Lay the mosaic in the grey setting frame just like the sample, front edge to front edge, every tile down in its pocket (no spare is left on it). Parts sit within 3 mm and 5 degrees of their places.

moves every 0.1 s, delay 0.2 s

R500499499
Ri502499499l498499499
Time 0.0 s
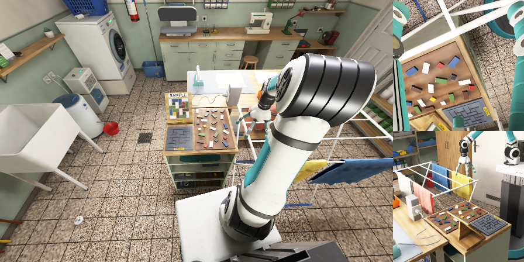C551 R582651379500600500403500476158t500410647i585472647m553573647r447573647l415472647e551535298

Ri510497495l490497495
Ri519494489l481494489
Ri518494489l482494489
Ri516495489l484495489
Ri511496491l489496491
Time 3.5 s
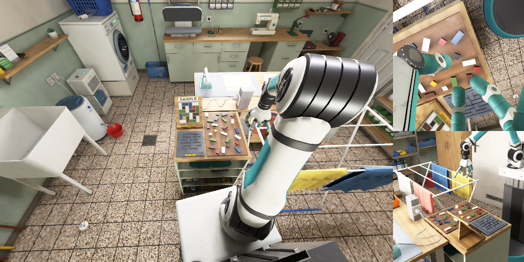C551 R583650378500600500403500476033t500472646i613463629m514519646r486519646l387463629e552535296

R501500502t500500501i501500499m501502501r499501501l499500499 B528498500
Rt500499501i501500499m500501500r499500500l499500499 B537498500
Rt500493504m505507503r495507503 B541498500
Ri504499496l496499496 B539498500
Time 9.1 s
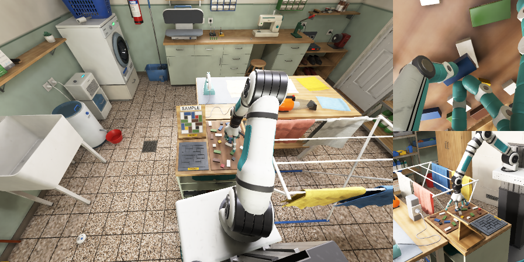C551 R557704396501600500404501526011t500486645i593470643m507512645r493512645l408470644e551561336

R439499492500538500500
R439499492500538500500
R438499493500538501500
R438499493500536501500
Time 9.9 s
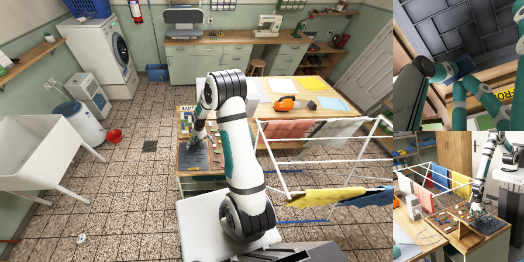C551 R503705390501600500478501598011t500486645i590471645m507511645r493512645l410471645e522559333

R482509497500507501500
R494508499
R499503499
R500499499501500501500
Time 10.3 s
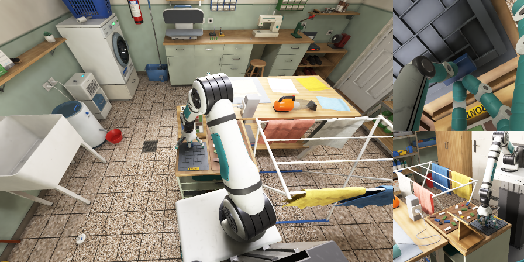C551 R490708389501600499496501600011t500486645i590471645m507511645r493512645l410471645e514562333

hold
hold
R501500500
R500501501
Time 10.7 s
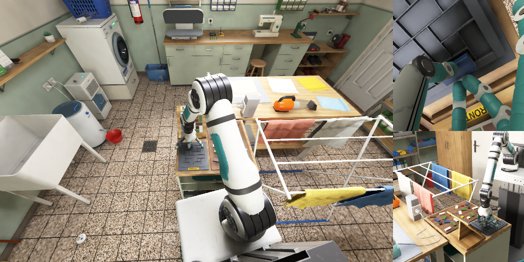C551 R489708389500600500496500600011t500486645i590471645m507511645r493512645l410471645e513563333

R500502501500501500500
R500504500
R501506500
R501507500
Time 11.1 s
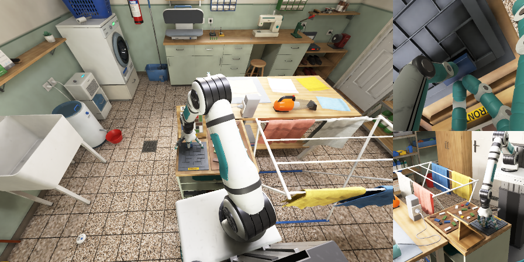C551 R489709389500600500497500600011t500486645i590471645m507511645r493512645l410471645e513564334

R501505499
hold
R501499499
hold
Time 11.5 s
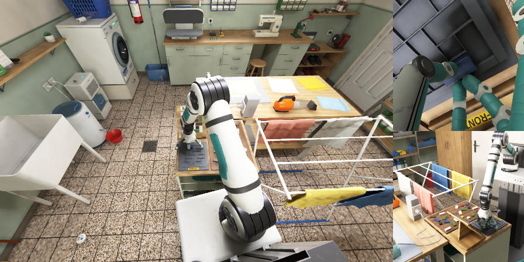C551 R489712389500600500497500600011t500486645i590471645m507512645r493512645l410471645e512566335

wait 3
R502499500
hold
hold
Ri499500500l501501500
Rt500510494i502499499m497493495r503493495l498500499
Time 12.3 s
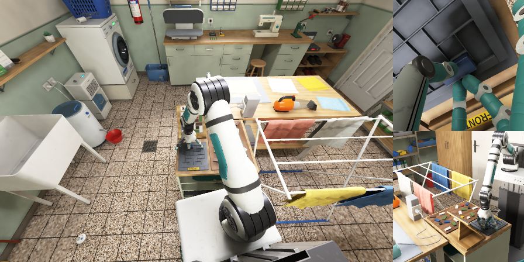C551 R489712389500600500497500600011t500486645i590471645m507511645r493512645l410471645e512566335

Rt500501498i511496494m502500499r498500499l488496493
Rt500492501i516495491m506507501r493507501l482494489
R501497499t500490501i516495489m508509502r492509502l484494489
R503490499t500490502i511497491l488496491
R508484500500501500500i504499496l493498494
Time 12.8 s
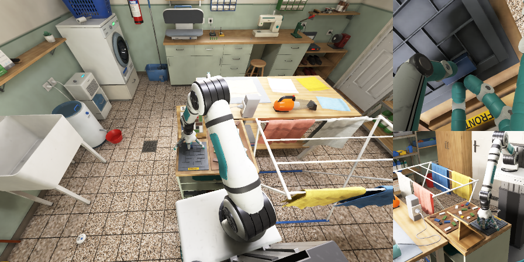C551 R489712389500600500497500600020t500482645i603466638m510514645r490515645l397467637e512566335

R524483501500503500500t500499500i504499497l496499496
R542486501500506500500
R555491502500510500500
R560496503500513500500i504499497
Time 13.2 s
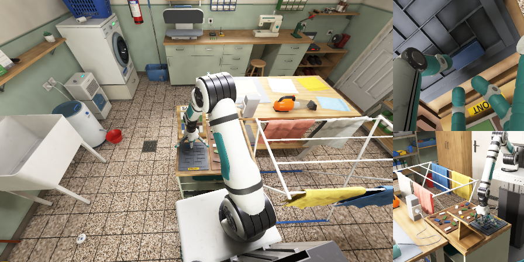C551 R496706390500600500500500600034t500475647i607465635m515520647r485520647l388464630e516562333

R561498503500514500500i504499496
R561499503500514500500i504499496
R561499502500515499500
R561500502500515499500
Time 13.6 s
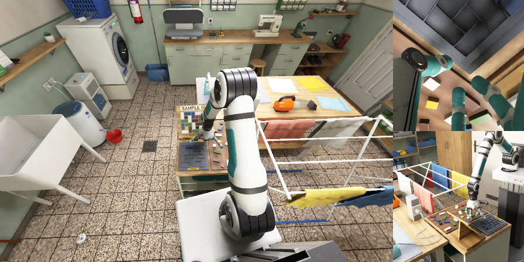C551 R521704391499600500519500598034t500475646i611464631m515520647r485521647l387464629e529558334

R560501502500513499500
R557502502500511499500
R547505502500509499500
R536508501500506500500
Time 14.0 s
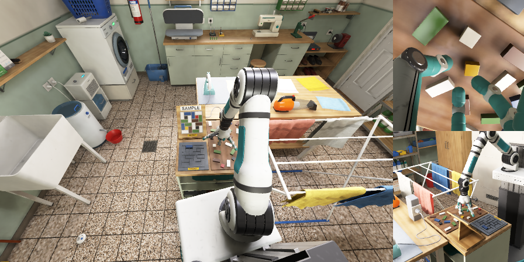C551 R547705393500600500539500592034t500475646i613464629m515520647r485521647l387464629e542558335

R522511500500503500500
R509512500
R502507500
R500502499
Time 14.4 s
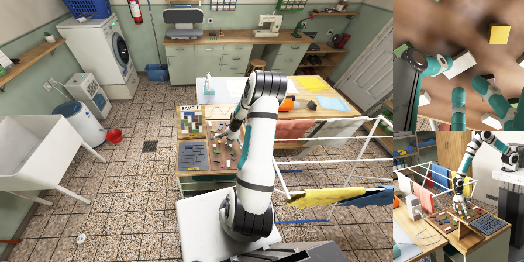C551 R561709393499600500546501589034t500475646i613464629m515520647r485521647l387464629e551562337

hold
hold
hold
hold
hold
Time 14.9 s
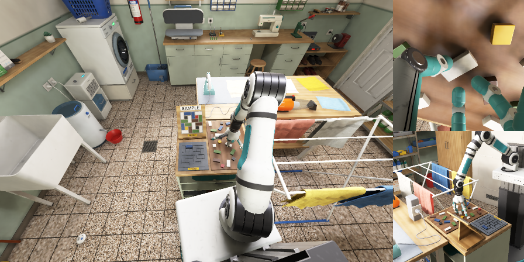C551 R561711393500600500546500589034t500475646i613464629m515520647r485521647l387464629e552563338

R499499499
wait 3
R500503500500501500500t500503500m498497500r502497500
R500507500500502500500t500507500m496494500r504494500
R499506499t500509500m494491500r506492500
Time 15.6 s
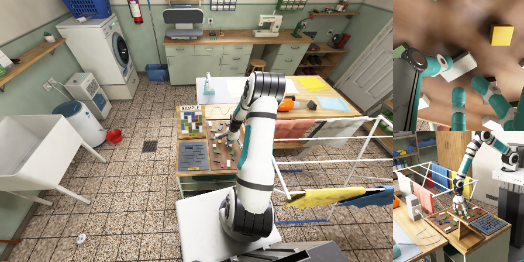C551 R560711393500600500546500589034t500475646i613464629m515520647r485520647l387464629e551563338

Rt500505500m496495500r503495500
Rt500501500m496495499r503495499
Rt500503498i499500501m498497497r502498498l500500501
Rt500506497i496501503m497495497r503497498l502501502
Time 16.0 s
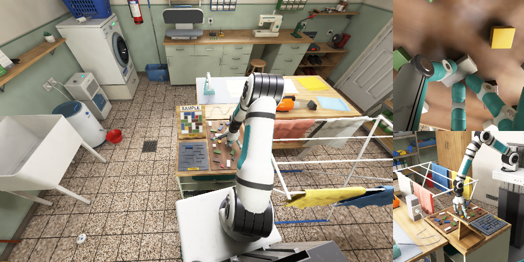C551 R560713393500600500548500588018t500483647i613464629m510514648r490514647l387464629e551564339

Rt500506497i495501505m497496497r503496497l504501504
Rt500505498i494502505m497496498l506502505
R501499499t500505498i494502505m497495498r502495498l506502505
R501498499t500506497i496501503m497494497r503495497l506502505
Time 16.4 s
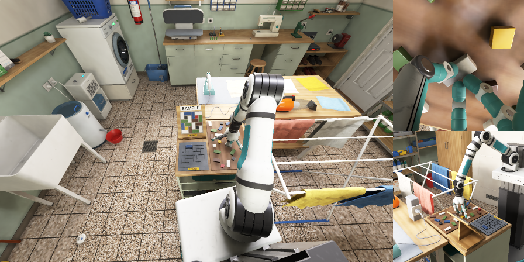C551 R560713393500600500548500588012t500486645i610464632m508512646r492512645l390464631e551564339

R500495499r503494497l506502505
R499488499t500508496i502499498m496493496l506502504
R494481499500499500500t500509495i502500499r504494496
R475481498500494500500i501500499m496492495r504493496l504501502
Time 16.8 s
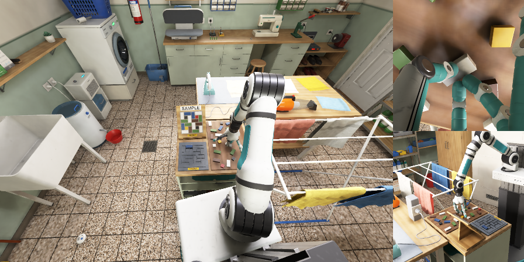C551 R560712393500600500548500588011t500486645i602467639m507511646r493512645l397467637e551564338

R454486496500488500500t500510494m496492495r504492495l506502503
R441492495500483500500t500511493i501500499m495491494r505492495l507502504
R436496496500479500500t500512493i501499499
R435498495500478500500l505501503
